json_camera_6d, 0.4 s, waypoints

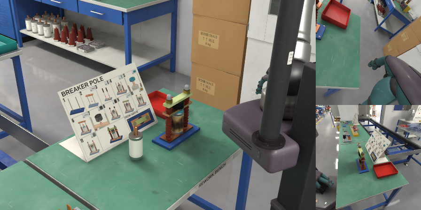R 461 -33 1648, -1 88 48, -42 -44 80, 96, tips 15 -12 123, 23 106 124, 6 106 125, -10 39 71, -22 39 64. Camera 1756, 1 -88 -48
{"arm": {"position": [0.461, -0.033, 1.648], "rotation": [-0.908, 0.194, -0.370, -0.418, -0.438, 0.796], "gripper": 0.096, "thumb": [0.015, -0.012, 0.123], "index": [0.023, 0.106, 0.124], "middle": [0.006, 0.106, 0.125], "ring": [-0.010, 0.039, 0.071], "little": [-0.022, 0.039, 0.064]}}

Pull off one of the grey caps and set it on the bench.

{"arm": {"position": [0.441, -0.038, 1.645], "rotation": [-0.908, 0.194, -0.370, -0.418, -0.438, 0.796], "gripper": 0.076, "thumb": [0.015, 0.003, 0.124], "index": [0.024, 0.089, 0.125], "middle": [0.006, 0.093, 0.125], "ring": [-0.010, 0.040, 0.066], "little": [-0.021, 0.039, 0.060]}}
